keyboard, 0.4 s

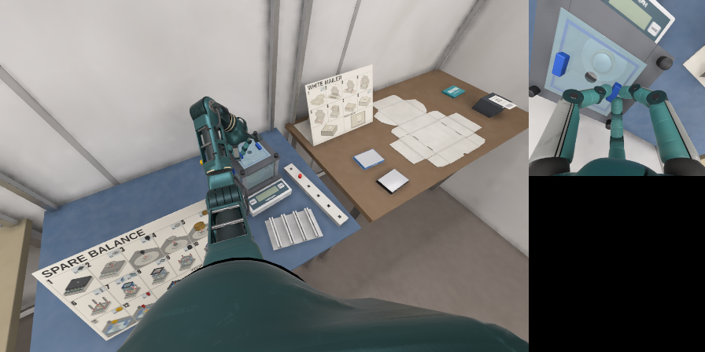R -98 581 526, 3 100 3, -82 4 -58, 10, tips 0 -17 153, 10 6 150, -10 6 150. Base. Camera 781, 0 81 59, 100 0 0

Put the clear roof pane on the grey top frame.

> z4 thumb 0 -23 12 index 6 13 4 middle -8 15 7
